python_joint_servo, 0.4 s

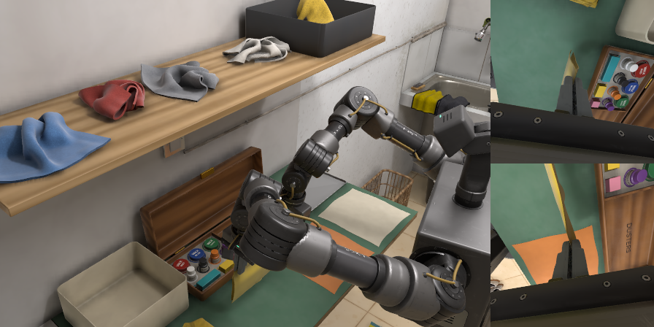R joints 121 -8 -108 90 -70 23 110, 498 39 175, 14 -3 -99, 97 -21 14, 3. L joints 124 32 -120 107 -67 17 -119, 541 244 173, 13 -4 -99, 97 -21 14, 2. Torso joints 665. Base. Camera 81 1042 1060, 42 -75 -52, -87 -49 0
right.servo_j([2.107, -0.139, -1.891, 1.575, -1.226, 0.398, 1.923])
right.gripper.move(0.003)
left.servo_j([2.162, 0.559, -2.087, 1.873, -1.173, 0.300, -2.081])
left.gripper.move(0.002)
torso.move(0.665)
base.move(0.000, 0.000, 0.000)

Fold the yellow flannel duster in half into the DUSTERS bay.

right.servo_j([2.107, -0.141, -1.892, 1.572, -1.227, 0.400, 1.921])
right.gripper.move(0.002)
left.servo_j([2.162, 0.559, -2.087, 1.874, -1.173, 0.298, -2.080])
